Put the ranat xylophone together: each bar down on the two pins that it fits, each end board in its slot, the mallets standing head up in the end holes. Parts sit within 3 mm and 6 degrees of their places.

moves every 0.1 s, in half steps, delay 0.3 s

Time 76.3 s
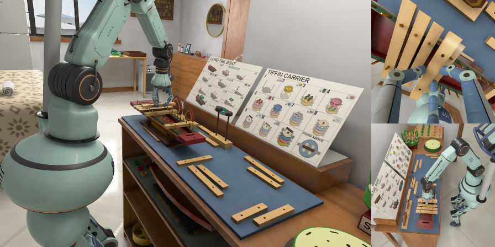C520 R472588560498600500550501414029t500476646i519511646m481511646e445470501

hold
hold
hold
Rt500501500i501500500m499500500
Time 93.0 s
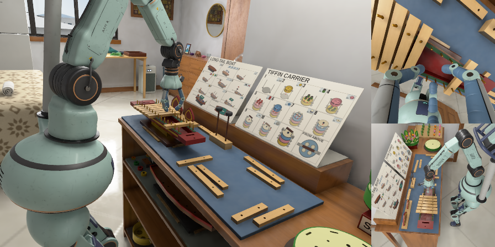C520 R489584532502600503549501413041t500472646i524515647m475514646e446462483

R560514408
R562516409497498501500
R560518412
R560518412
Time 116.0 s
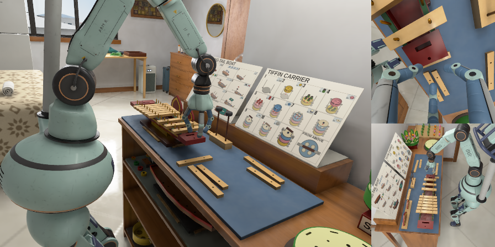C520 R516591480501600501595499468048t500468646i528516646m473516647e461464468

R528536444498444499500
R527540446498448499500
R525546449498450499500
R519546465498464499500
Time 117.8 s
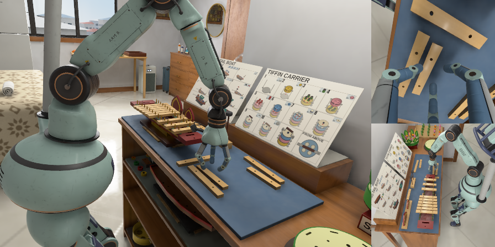C520 R527612458500600500591500541048t500468646i528516646m473516647e480478461

R515500510
R512502508
R509502504
R503498499t500502500
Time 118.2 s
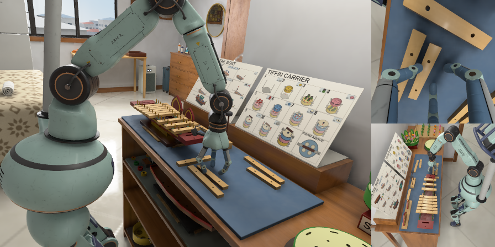C520 R529615460500600500591500541048t500467646i528516646m473516647e482480462

R503488492
R504480483t500503500
R505484475t500501500
R506496470t500499500
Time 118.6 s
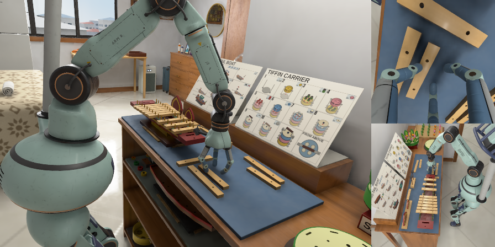C520 R531614460500600500591500541048t500468646i528516646m473516647e482480461

R505500482t500499500
hold
R500500500
hold
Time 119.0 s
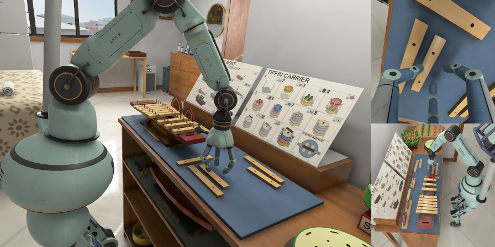C520 R532612455500600500591500541047t500469646i528516646m473516647e481479459

hold
R495492475500494500500t500490500i509505500m491505500
R487486448500488500500
R480486426500484500500t500491500
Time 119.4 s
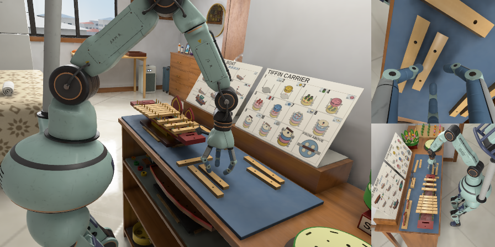C520 R532612455500600500591500541047t500468646i528516646m473516647e481479459

R478492418500482500500
R483506433499486502500
R489516459497492501500
R496512481
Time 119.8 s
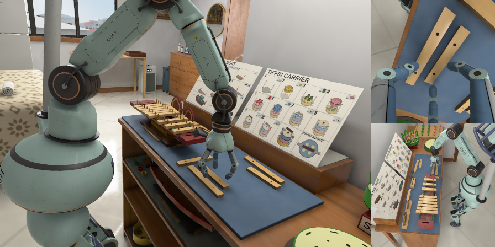C520 R529609442500600500587499550067t500459647i536521646m465520647e479477454

R498504496500498500500
hold
hold
hold
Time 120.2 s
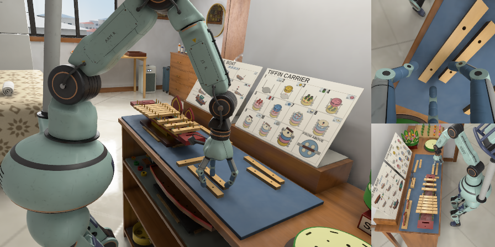C520 R527612434500600500584500555068t500458646i536521646m464521647e480477448

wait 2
R500508500
R500516500
R500522500
R502524501
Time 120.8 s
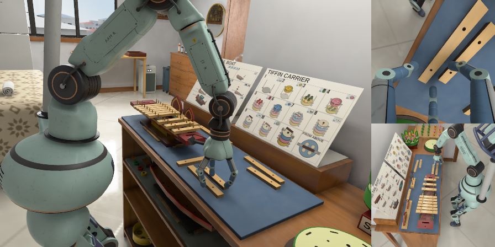C520 R527612434500600500584500555068t500458646i536521646m464521647e480478448

R508516506
R515506510
R514500507
R509500504
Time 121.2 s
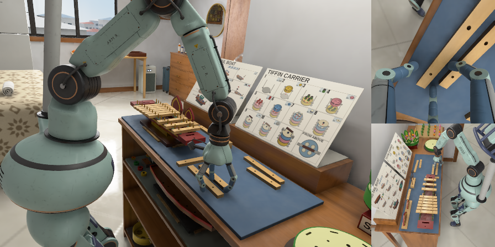C520 R527616435500600500584500555068t500458646i536521646m464521647e482480448

R505500503
R502496501
R498484499
R498476499
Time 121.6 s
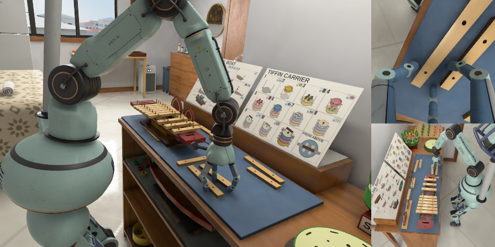C520 R530617436500600500584500555068t500458646i536521646m464521647e484482449

R498484499
R498494499
hold
hold
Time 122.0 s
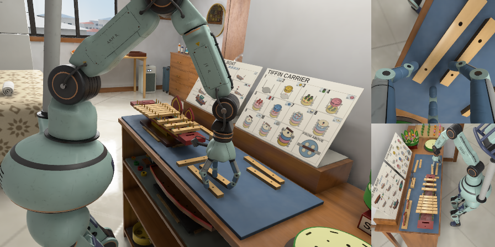C520 R530613436500600500584500555068t500458646i536521646m464521647e482479449

R503492524t500506500i495497500m504498500
R507484551t500510500i491495500
R509484572t500505500m504498500
R509490579t500505500i496498500m504497500
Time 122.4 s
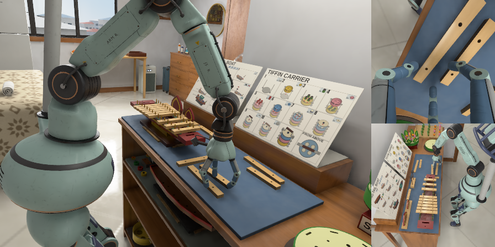C520 R530612438500600500584500555067t500459647i536521646m464521647e481479450

R508502563t500503500i498498500m504497500
R506512541m504497500
R503512517t500503499i496497499m504498499
Rt500508498i489494497m511494497
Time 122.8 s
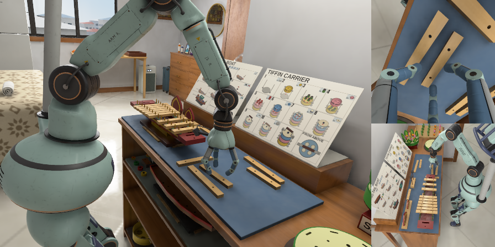C520 R532610453500600500584500555052t500467647i529517646m469517647e480478458

R500500500t500500501i500500501m501500500
Rt500498501
hold
hold
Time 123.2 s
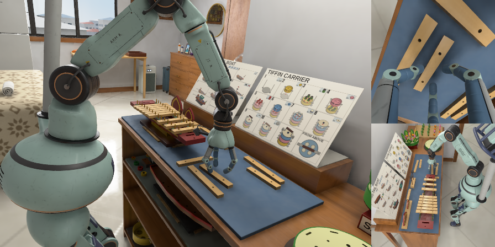C520 R532612455500600500584500555037t500473646i522513645m477513645e481479459

Ri501501500
hold
R500502500500498500500
R502512501
R502520501500496500500
R503522499
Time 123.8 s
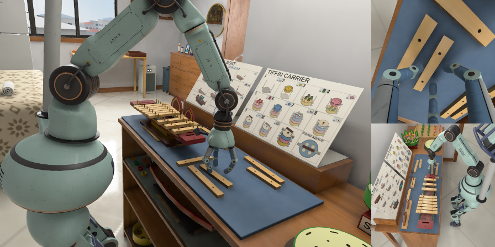C520 R532612455500600500584500555047t500469647i527516647m473516646e481479459

R502520501
R500514500
hold
hold
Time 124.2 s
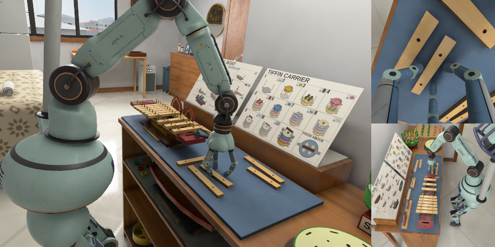C520 R533616455500600500582500557047t500469647i527516647m473516646e484482459

hold
Rt500509500i492496500m507496500
hold
Rm507496500
Ri497498500
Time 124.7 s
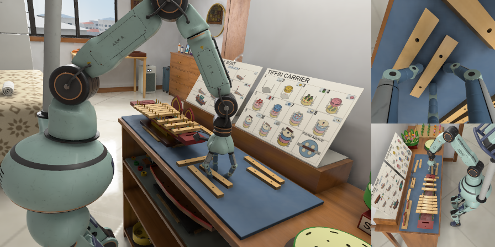C520 R532617455500600500582500557045t500470647i526515647m474515646e484482459

Rt500504499i497496499m504497500
Rt500506498i496495498m504496499
Rt500508497i496494497m505495499
Rt500509497i496493498m504494499
Rt500510496i497493497m503494498
Rt500511496i498493498m501494498
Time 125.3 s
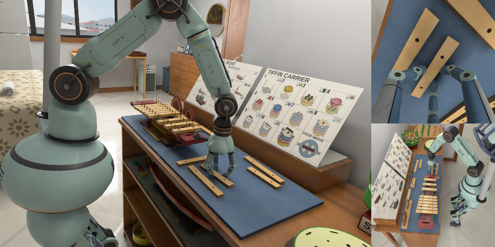C520 R532617455500600500582500557030t500476647i519512646m481512647e484482459

hold
hold
R498470503500502500500
R496436507500504500500
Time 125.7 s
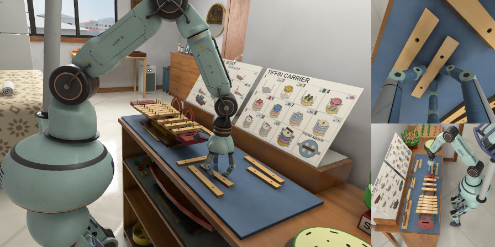C520 R532617455500600500582500557029t500476647i519511646m482512647e484482459

R488416518500510500500
R481408531500516500500
R472410549499526502500
R465424563499534502500
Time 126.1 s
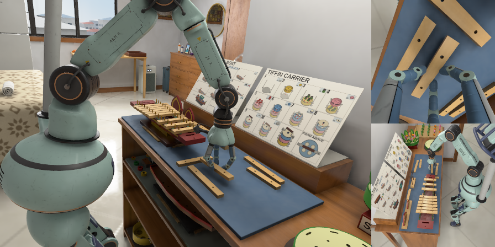C520 R531605457501600500585499553029t500476647i519511646m481512647e477475460

R457442577502542501500
R452458586502546501500
R449472589502548501500
R447482592502550501500
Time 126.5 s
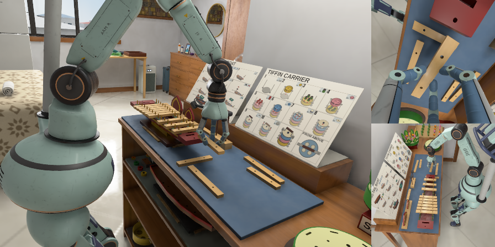C520 R524588471501600500595499531029t500476647i519511646m481512647e462465465

R446488594502552501500
R445492596502552501500
R445494596502552501500
R446494594502550501500
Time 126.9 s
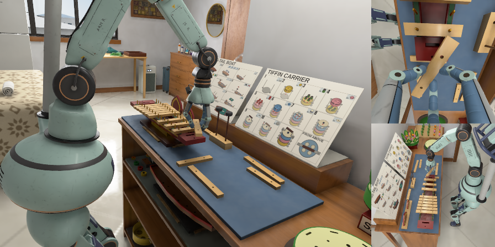C520 R512584490501600499600499493029t500476647i519511646m481512647e453461470

R448492595502550501500
R449494593502550501500
R446496594503552502500
R445496596503552502500
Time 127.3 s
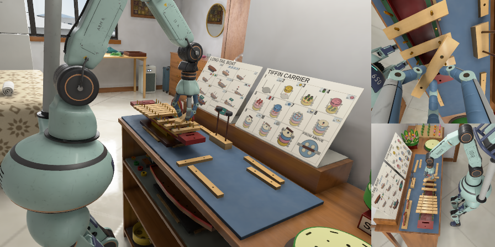C520 R500582511501600499590499456029t500476647i519511646m481512647e447460476

R446500594502550501500
R451506590502548501500
R462516566502536501500
R476522542502522501500
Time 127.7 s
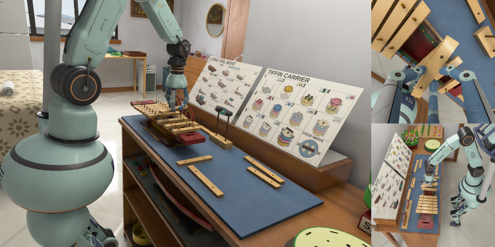C520 R488581531500600499566499425029t500476647i519511646m481512647e445461483

R489518519502510501500
R498510506
R500506500
R500504500
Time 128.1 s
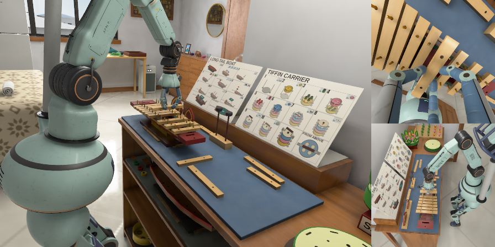C520 R482585541500600499550499414029t500476647i519511646m481512647e446464489

R500502500
hold
hold
R500500500
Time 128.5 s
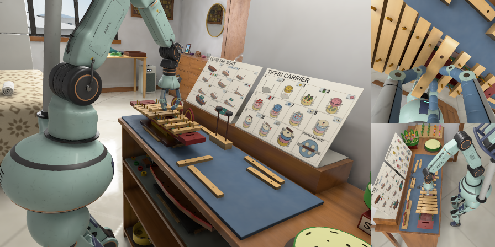C520 R482586542500600500551500414029t500476647i519511646m481512647e446464490

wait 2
R501504498502502501500
R502508497504502501500
R502512497504502501500
R501512498
R500514500
R500516500
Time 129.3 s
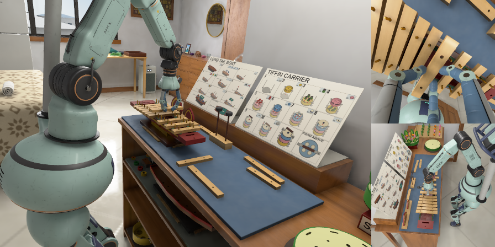C520 R482587541499600502550502413029t500476647i519511646m481512647e447464489

R498518499
R498518499
R500510500
hold
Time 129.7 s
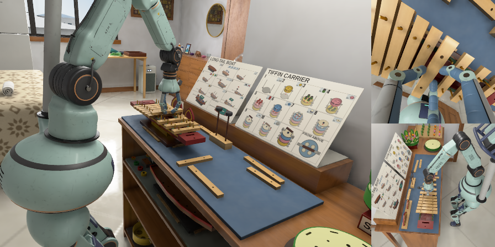C520 R482590541499600502549502413029t500476647i519511646m482512647e448465491

hold
R500500500t500501500i501500501m499500500
Ri501500500
R501500498t500499500i501500500m499500500
Rt500497500i503501500m497501500
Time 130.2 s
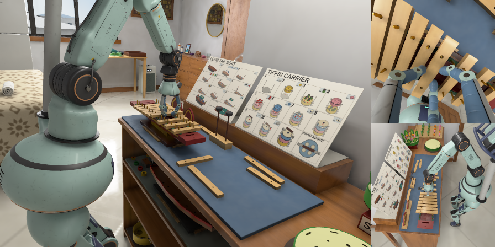C520 R482592541499600502549502413029t500476647i519511646m482512647e448466492

Rt500496499i504502500m495502500
Rt500496499i505502500m494502500
Rt500498499m496502500
Rm498501500
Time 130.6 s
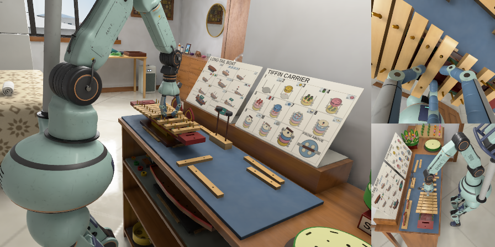C520 R482592541499600502549502413034t500473648i521513647m480513647e448466492

Rt500501500
hold
hold
R501500498
R502496497
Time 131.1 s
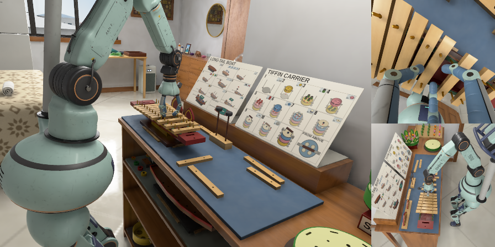C520 R482592541499600502549502413042t500471647i525514647m475515647e448466492

R509480494500496500500
R519466486500490500500
R543466469500480500500
R569472452498470499500
R581482441498464499500
